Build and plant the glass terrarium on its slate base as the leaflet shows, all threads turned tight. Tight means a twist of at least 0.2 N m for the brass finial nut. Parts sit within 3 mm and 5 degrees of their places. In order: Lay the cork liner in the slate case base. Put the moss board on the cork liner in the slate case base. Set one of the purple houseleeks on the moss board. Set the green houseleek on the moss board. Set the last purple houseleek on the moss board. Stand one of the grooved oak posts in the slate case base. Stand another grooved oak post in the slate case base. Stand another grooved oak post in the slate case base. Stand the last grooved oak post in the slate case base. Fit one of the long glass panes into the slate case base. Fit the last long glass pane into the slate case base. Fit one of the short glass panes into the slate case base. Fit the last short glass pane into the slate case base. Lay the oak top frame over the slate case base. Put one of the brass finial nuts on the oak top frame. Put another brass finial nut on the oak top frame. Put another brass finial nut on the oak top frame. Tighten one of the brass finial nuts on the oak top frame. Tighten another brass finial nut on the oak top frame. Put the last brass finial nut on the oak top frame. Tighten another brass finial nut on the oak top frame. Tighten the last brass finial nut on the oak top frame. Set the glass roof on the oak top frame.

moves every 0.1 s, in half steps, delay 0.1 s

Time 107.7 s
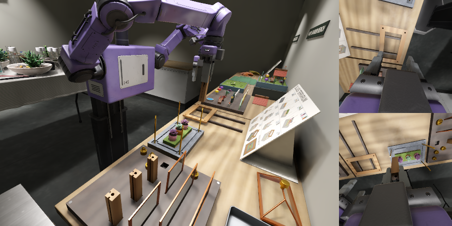C526 R540537408499600500449499414021e462484375 L544550460500600500414500552067e521481539

R508534505
R502520498
hold
hold
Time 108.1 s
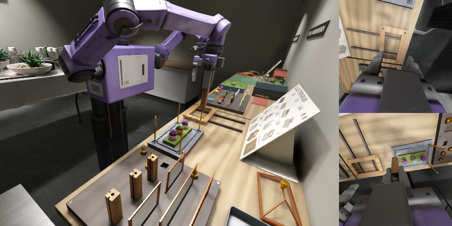C526 R542544411500600500449500414021e465486377 L544550459500600500414500552067e521481539

hold
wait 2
R498500500
hold
hold
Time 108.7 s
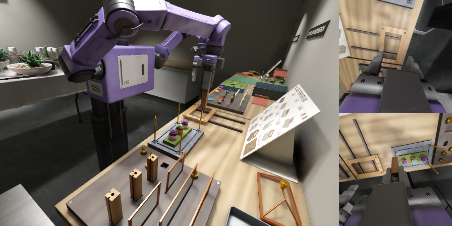C526 R542544411500600500448500414021e465486377 L544550460500600500414500552067e521481539

hold
R500502500
R500506502
R500512502
R500518502
R500520500
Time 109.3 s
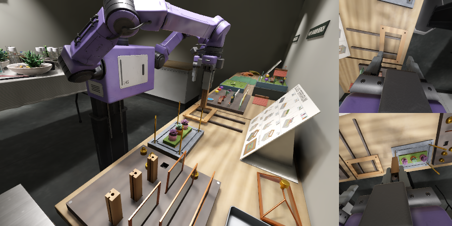C526 R542545411500600500448500414021e465486377 L544550460500600500414500552067e521481539

R498520500
R498520500
R498518500
hold
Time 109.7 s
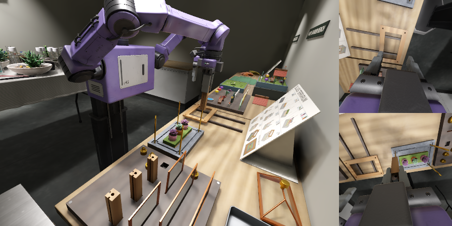C526 R542548411500600500449500414021e466487376 L544550460500600500414500552067e521481539

R500506500
hold
hold
R500504504
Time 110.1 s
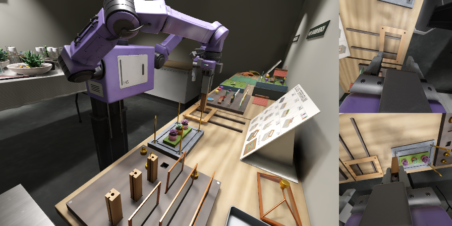C526 R542549411500600500448500414021e466487376 L544550460500600500414500552067e521481539

R499502508
hold
hold
R500502498
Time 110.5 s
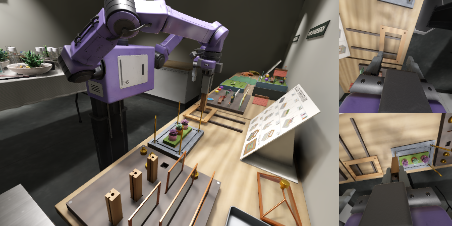C526 R542549411500600499448499414021e466487377 L544550459500600500414500552067e521481539

R501502490
R501502488
hold
R500502498
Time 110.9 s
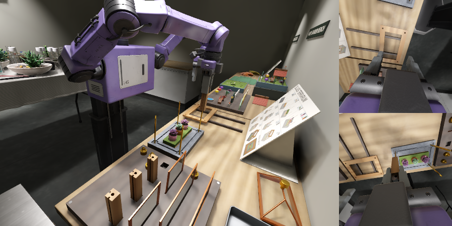C526 R542549411500600500449500414021e466487376 L544550460500600500414500552067e521481539

R500502504
hold
R500502504
R500502502
